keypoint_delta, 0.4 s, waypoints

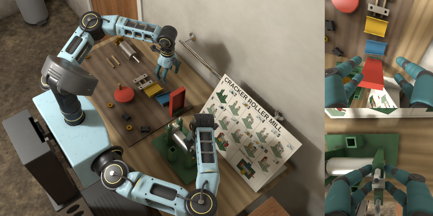R 129 1157 597, -4 100 4, 59 6 -80, 17, tips 19 -17 130, 19 16 130, -19 16 130, -19 -17 130. L 18 1083 937, 1 100 0, 65 -1 76, 61, tips 18 39 131, 19 -39 131, -19 -39 131, -19 38 131. Base. Camera 2119, 0 82 57, 100 1 0

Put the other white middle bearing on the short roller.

R500508500509501488491499512t500518493i500471484m500468481r500532482 L421530620502500503494500497t500500500i500499500m500500500r500500500 B500500500
